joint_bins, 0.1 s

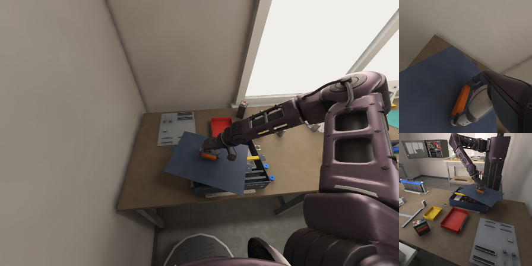R joints 108 45 -145 113 74 -10 15, 444 -128 140, -1 0 -100, 51 86 0, 44, tips 11 0 105, 12 77 106, 5 37 53, -9 36 47, -18 35 43. Torso joints 761. Base. Head -12 48. Camera 129 -19 661, 65 -14 -74, -21 -98 0

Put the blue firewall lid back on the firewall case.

120 137 140 123 166 117 78 91 128 128 128 128 128 128 128 128 128 128 128 128 128 128 128 129 128 128 128 128 128
